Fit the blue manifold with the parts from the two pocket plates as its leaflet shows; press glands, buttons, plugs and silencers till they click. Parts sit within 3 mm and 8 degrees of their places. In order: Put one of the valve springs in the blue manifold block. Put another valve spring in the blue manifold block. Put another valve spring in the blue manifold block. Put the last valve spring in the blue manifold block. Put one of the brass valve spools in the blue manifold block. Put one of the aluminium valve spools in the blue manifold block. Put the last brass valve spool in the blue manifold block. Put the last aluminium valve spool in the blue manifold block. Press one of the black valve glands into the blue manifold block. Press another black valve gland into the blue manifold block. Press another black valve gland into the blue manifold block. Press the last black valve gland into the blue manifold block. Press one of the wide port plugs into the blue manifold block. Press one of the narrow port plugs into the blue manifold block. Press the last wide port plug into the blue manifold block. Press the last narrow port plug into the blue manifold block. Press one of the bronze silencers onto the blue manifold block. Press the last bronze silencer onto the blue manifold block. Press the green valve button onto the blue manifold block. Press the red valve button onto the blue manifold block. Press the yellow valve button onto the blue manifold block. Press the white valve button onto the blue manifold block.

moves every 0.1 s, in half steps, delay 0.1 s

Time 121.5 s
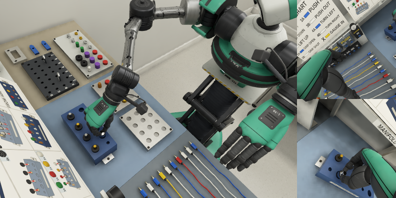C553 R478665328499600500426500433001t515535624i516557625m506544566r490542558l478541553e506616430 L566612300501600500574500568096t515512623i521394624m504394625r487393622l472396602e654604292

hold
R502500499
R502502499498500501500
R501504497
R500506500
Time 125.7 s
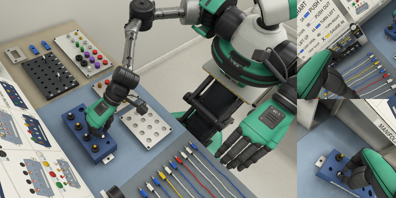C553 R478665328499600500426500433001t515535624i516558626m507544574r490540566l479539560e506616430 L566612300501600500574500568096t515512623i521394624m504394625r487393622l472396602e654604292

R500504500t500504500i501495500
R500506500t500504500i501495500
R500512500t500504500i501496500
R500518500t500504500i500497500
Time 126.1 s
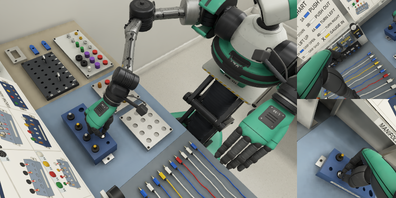C553 R478667328499600500426500433000t515539624i517553626m507544574r490540566l479539560e506617430 L566612300501600500574500568096t515512623i521394624m504394625r487393622l472396602e654604292

R501522502t500502499i500497499
R501528502t501507497i501492497m500500498r500500499l500500498
R501528502t501511496i502488496m500500497r500500497l500500497
R501528502t501513496i502487495m500500497
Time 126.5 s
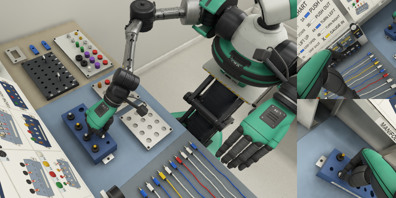C553 R478667327498600499426498433000t515540624i517551625m507544573r490540565l479539558e506618430 L567611300500600500574500568096t515512623i521394624m504394625r487393622l472396602e654604292

Rm500500497r500500497l501500497
Rm500500497r500500497
R501526502t502511496
R501518502t501506498i501494498m500499500r500501500
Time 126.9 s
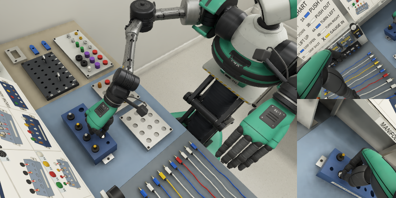C553 R478667328498600499426498433000t514541624i517551625m507544569r490540561l479539555e506618430 L567612300500600500574500568096t515512623i521394624m504394625r487393622l472396602e654604292

R501510502t501496500i500505500m500500503r500500502l500500502e500494500
R501504502t500489500i498512500m500500505r500500504l500500504
R501498502i498514500r500500504
R502484508t500490501i498514500r500500502
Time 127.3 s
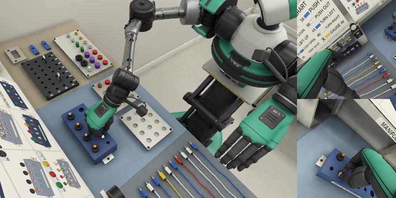C553 R478668328499600500426500433004t515533624i516560625m507543574r490540565l479539559e506617430 L566612300501600500574500568096t515512623i521394624m504394625r487393622l472396602e654604292

R503472519t500496501i499507500r500500501l500500501
R507476548t500499500i500501500
R510488576
R512496597i500498500
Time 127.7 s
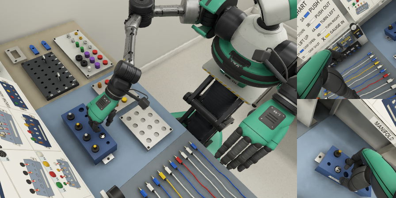C553 R480663336499600500426499433011t515529624i515566625m507544574r490540566l479539560e504615439 L566612300501600500574500568096t515512623i521394624m504394625r487393622l472396602e654604292

R515498607
R518500612e506492612
R518500612
R518500612
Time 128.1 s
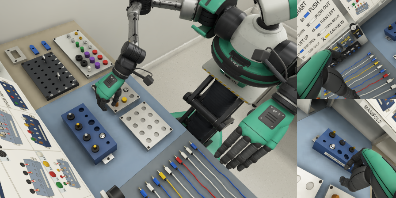C553 R483663359498600500426498433010t515530624i515565625m507544574r490540566l479539560e505614461 L566612300501600500574500568096t515512623i521394624m504394625r487393622l472396602e654604292

R518502612
R517502611
R516506609
R515518603
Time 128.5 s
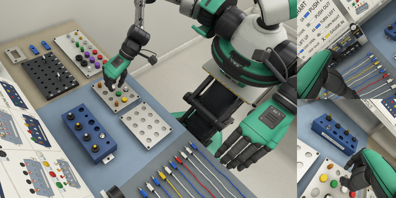C553 R486664381498600500426499433010t515530624i515565625m507544574r490540566l479539560e514614484 L566612300501600500574500568096t515512623i521394624m504394625r487393622l472396602e654604292

R515534589
R511546560
R506552529
R502544508
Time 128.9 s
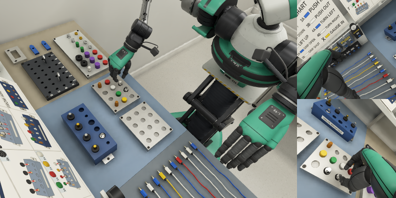C553 R489672395499600500426499433010t515529624i515565625m507544574r490540566l479539560e522614495 L566612300501600500574500568096t515512623i521394624m504394625r487393622l472396602e654604292

R498528501
R500512500
hold
hold
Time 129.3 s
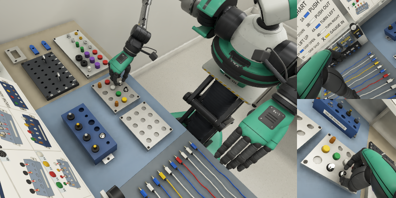C553 R489676395499600500426500433010t515529624i515565625m507544574r490540566l479539560e522614495 L566612300501600500574500568096t515512623i521394624m504394625r487393622l472396602e654604292

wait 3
R498500501
hold
R500500500
hold
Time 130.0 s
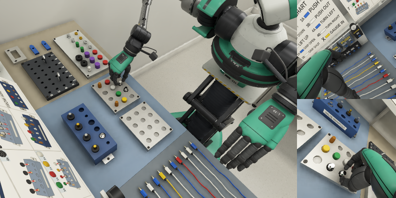C553 R489676395499600500426500433010t515529624i515565625m507544574r490540566l479539560e522614495 L566612300501600500574500568096t515512623i521394624m504394625r487393622l472396602e654604292

hold
R500500500t500504500i500496500
R500502500
Rt500504500i500495500
Rt500504500i500495500
Rt500504500i500495500
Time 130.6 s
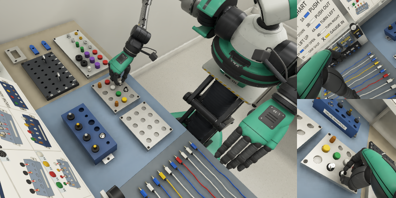C553 R489676395499600500426500433003t515534624i516560626m507544574r490540566l479539560e522615495 L566612300501600500574500568096t515512623i521394624m504394625r487393622l472396602e654604292

Rt500502500i500495500
Rt501503499i501496499
Rt501506498i501494497m500500497r500500497l500500497
Rl501500497
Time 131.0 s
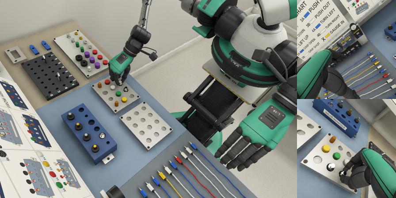C553 R489676395499600500426500433001t515534624i516558626m507544573r490540565l479539559e522615495 L566612300501600500574500568096t515512623i521394624m504394625r487393622l472396602e654604292

Rt500508498i501493498m500500497r500500497
Rm500500497r500500497l501501498
Rm500500497l500500498
Rt501507498i501492498m500500497r500500497l500500498
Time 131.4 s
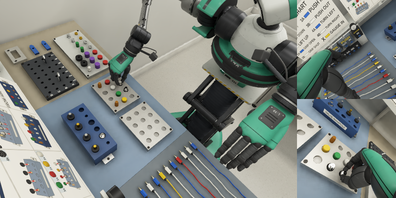C553 R489676395499600500426500433000t515535624i516558626m507544569r490540561l479540556e522615495 L566612300501600500574500568096t515512623i521394624m504394625r487393622l472396602e654604292

hold
Rm500500497r500501498l500501498
R500496500
R500490500
R500478500r499501499l500501499
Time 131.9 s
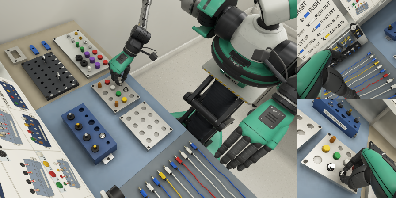C553 R489676395499600500426500433001t515535624i516557626m507544566r490541559l479540553e522614495 L566612300501600500574500568096t515512623i521394624m504394625r487393622l472396602e654604292

R499460498
R495446482
R489440456
R481450429
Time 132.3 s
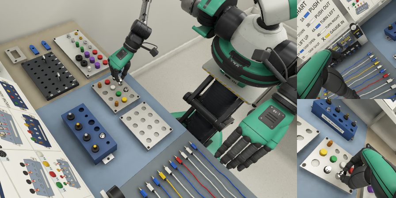C553 R488667392499600500426499433000t515535624i516557626m507544566r490541558l478541553e519614492 L566612300501600500574500568096t515512623i521394624m504394625r487393622l472396602e654604292

R476468406e443498412
R473486397e446496404
R473494392
R473500392
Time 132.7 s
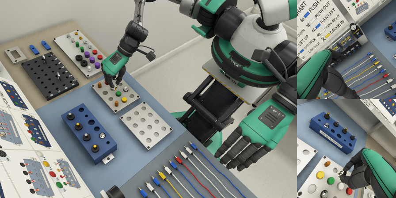C553 R483662373500600501426500433000t515535624i516557626m507544566r490541558l478541553e508614472 L566612300501600500574500568096t515512623i521394624m504394625r487393622l472396602e654605292

R473500392
R471500393
R473500392
R475502400498500501500e497498400
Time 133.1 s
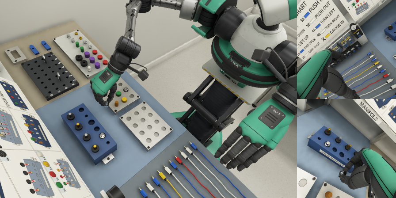C553 R477661351500600501426501433000t515535624i516557626m507544566r490541558l478541553e504615450 L566612300501600500574500568096t515512623i521394624m504394625r487393622l472396602e654604292

R477506413
R483510437
R491520466
R496518488
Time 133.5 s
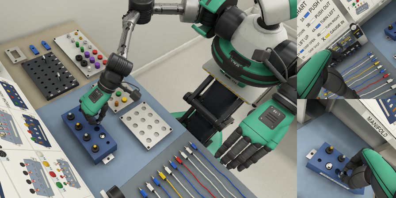C553 R473663335500600501426501433000t515535624i516557626m507544566r490541558l478541553e505615435 L566612300501600500574500568096t515512623i521394624m504394625r487393622l472396602e654604292

hold
hold
R498500501
hold
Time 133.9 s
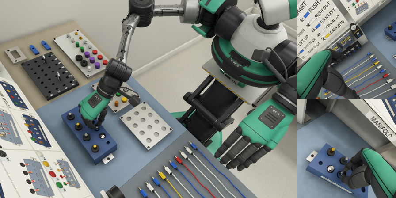C553 R473665334500600500426500433000t515535624i516557626m507544566r490541558l478541553e505616435 L566612300501600500574500568096t515512623i521394624m504394625r487393622l472396602e654604292

hold
R500500500498500501500
R503500501496500505500
R503504501494500505500
R502508499
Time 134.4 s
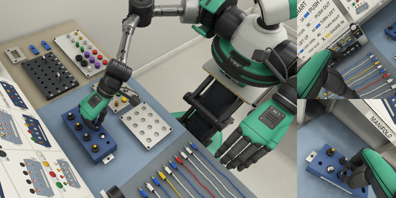C553 R473665334498600498426497433000t515535624i516557626m507544566r490541558l478541553e505616437 L566612300501600500574500568096t515512623i521394624m504394625r487393622l472396602e654604292

R500512500
R500512500
R500512500
R500510500
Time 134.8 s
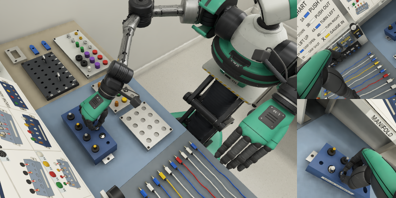C553 R473668334497600497426496433000t515535624i516557626m507544566r490541558l478541553e505617437 L566612300501600500574500568096t515512623i521394624m504394625r487393622l472396602e654604292

R501508502
hold
R500502500
hold
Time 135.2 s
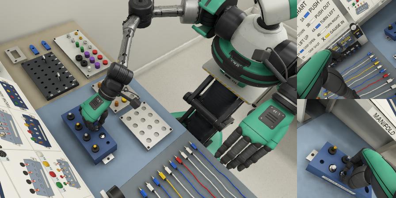C553 R473669334497600497426496433000t515535624i516557626m507544566r490541558l478541553e505618437 L566612300501600500574500568096t515512623i521394624m504394625r487393622l472396602e654604292

hold
Rt500503499i501496499
Rt500501500i500499500
Rt500499500i500501500
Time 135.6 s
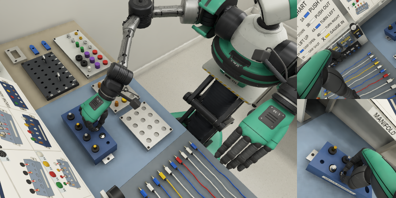C553 R473669334497600497426496433001t515535624i516558626m507544566r490541558l478541553e505618437 L566612300501600500574500568096t515512623i521394624m504394625r487393622l472396602e654604292

Rt500498500i500502500
Rt500498500
Rt500497500i499503500
Rt500496500i499503500
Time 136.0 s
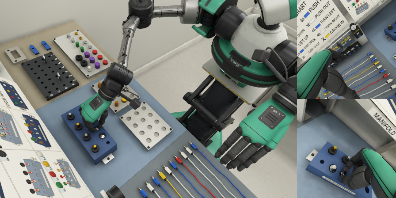C553 R473669334497600497426496433004t515533624i516560626m507544566r490541558l478541553e505618437 L566612300501600500574500568096t515512623i521394624m504394625r487393622l472396602e654604292

Rt500496500
Rt501496500
hold
R500496500502500499500
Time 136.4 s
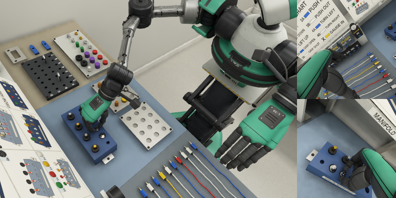C553 R473669334497600497426496433009t515529624i515562626m507544566r490541558l478541553e505618437 L566612300501600500574500568096t515512623i521394624m504394625r487393622l472396602e654604292

R500488500t500499500
R500482500504500498500t500501500i500501499m500500502r500500502l500499501
R500482500504500495500t499503500m500500505r500498503l500499504
R500486500r501498504
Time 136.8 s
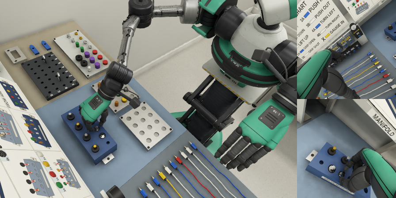C553 R473667334498600499426498433010t516528624i515562626m507544567r490541559l478541553e505617435 L566612300501600500574500568096t515512623i521394624m504394625r487393622l472396602e654604292

Rm499500505r500498503l500500503
Ri500499500m499499503r500500502
Ri500499500m500500502r500500502l500500502
Rm500500502r500500502
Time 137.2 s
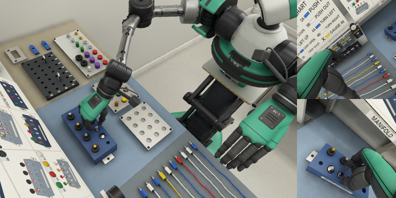C553 R473666334499600500426500433007t515531624i515563625m506543573r490539563l478540558e505616435 L566612300501600500574500568096t515512623i521394624m504394625r487393622l472396602e654604292

Rt500504500i500496500r500501503l501499502
R499498503i500496500
Rt500504500i500495500l501499501
R499500503t500504500i501495500
R500502500t500504500i501495500
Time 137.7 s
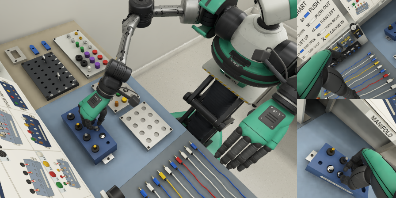C553 R472665334499600500426500433001t515535624i516558626m506543574r490540566l479539559e505616436 L566612300501600500574500568096t515512623i521394624m504394625r487393622l472396602e654604292

R500504500t500504500i501495500
R500508500t500504500i500495500
R500516500t500504500
R500520500t500502500
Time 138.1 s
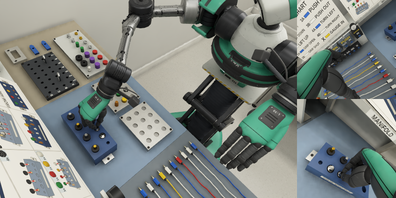C553 R472667334499600500426500433000t515539624i516553626m506543574r490540566l479539559e505617435 L566612300501600500574500568096t515512623i521394624m504394625r487393622l472396602e654604292

R503526501t500506498i501494498m500500499r500500499
R501530502t501511496i502489496m500500497r500500497l500500498
Rt501513495i502487495l501500497e499502498
Rm500500497r500500497
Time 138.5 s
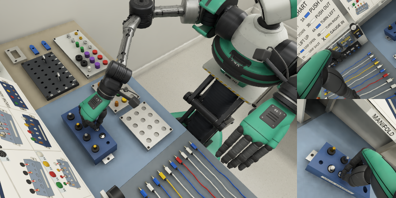C553 R472667334499600499426498433000t515540624i517551625m506543572r490540564l479539558e505617435 L567611300500600500574500568096t515512623i521394624m504394625r487393622l472396602e654604292

Rm500500497r500500497l501501497
Rm500500497r500500497
R501524502t502510497i502490496l500500499
R501516502t501502499i500499499m500500502r500500502l501500501
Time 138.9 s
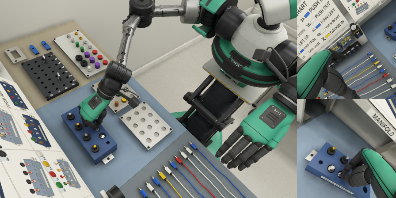C553 R472667334498600499426498433000t515541624i517551625m506543568r490540561l479540555e505617435 L567612300500600500574500568096t515512623i521394624m504394625r487393622l472396602e654604292

R501508502t501492500i499510500m500500505r500499503l501499503
R501502502t500489500i498513500m500500506r500500502l500499503
R503492505t500488501i498514500m500500502r500500502l500500502
R506478511t500492501i499511500m500500501r500500502l500500502
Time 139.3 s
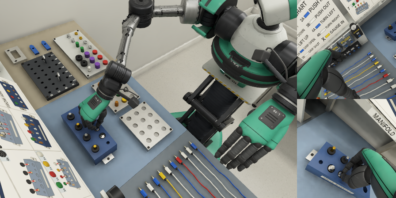C553 R472668334499600500426500433004t515533624i516560625m506543574r490540563l479539558e505617436 L566612300501600500574500568096t515512623i521394624m504394625r487393622l472396602e654604292

R514472531t500497500i500503500
R526482559t501500500m500500501r500500502l500500501
R534492584t500501500i500498501
R542498598e503494600
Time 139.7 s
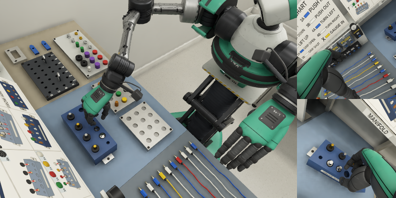C553 R476664343499600500426499433011t515529624i515566625m506543574r491540566l479539559e504616447 L566612300501600500574500568096t515512623i521394624m504394625r487393622l472396602e654604292

R544498606i500499500e511492607
R545498608e519494605
R546500607e527496603
R546504605
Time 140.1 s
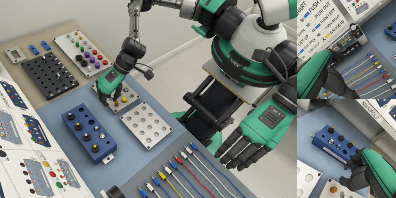C553 R485663364499600499426498433010t515529624i515564625m506543574r490540566l479539559e507614469 L566612300501600500574500568096t515512623i521394624m504394625r487393622l472396602e654604292

R544512601
R542526593
R533540573
R520552544
